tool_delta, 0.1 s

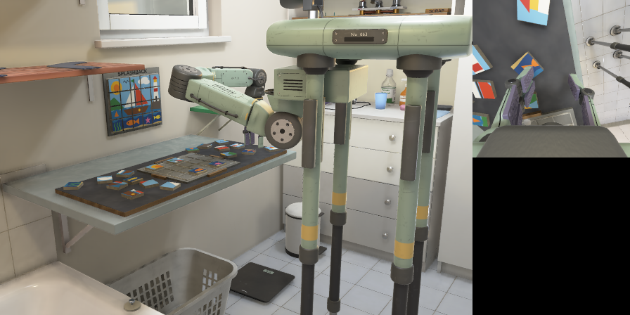R 65 418 1758, 0 100 -1, 57 -1 -82, 60. Base. Camera 490, 0 26 96, 100 2 0

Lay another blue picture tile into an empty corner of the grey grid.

R564484500500501511500 B500500500
